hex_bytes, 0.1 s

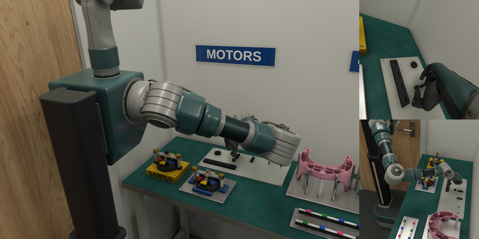R 181 684 1140, 0 100 0, -19 0 98, 17, tips 17 25 107, 17 69 108, 7 44 74, -10 40 66, -21 39 59. Base. Camera 737, -3 41 91, 100 7 0

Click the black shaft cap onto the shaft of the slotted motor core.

79E82B8607FC803792D32800800800800800800800800800800800800800800800800800800
